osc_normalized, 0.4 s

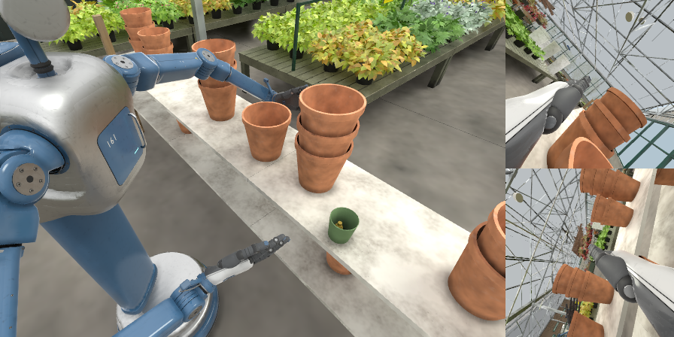R 537 -88 1153, 5 93 35, 99 -2 -10, 40, tips 79 147 105, 38 200 143, 6 218 145, -25 206 138, -55 171 125. L 706 605 1199, 7 -99 12, -97 -9 -20, 42, tips 79 -147 106, 38 -204 137, 6 -218 145, -25 -205 138, -57 -175 121. Camera 640 -580 1863, -9 73 -68, 99 10 -3

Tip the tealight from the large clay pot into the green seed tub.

[0.000, 0.000, 0.000, 0.000, 0.000, 0.000, 0.41, 0.000, 0.000, 0.000, 0.000, 0.000, 0.000, 0.000, 0.000, 0.000, 0.000, 0.000, 0.000, 0.000, 0.000, 0.000, -0.372, 0.032, -0.415, -0.255, 0.302, -0.144, 0.38, 0.000, 0.000, 0.000, 0.000, 0.000, 0.000, 0.000, 0.000, 0.000, 0.000, 0.000, 0.000, 0.000, 0.000, 0.000]
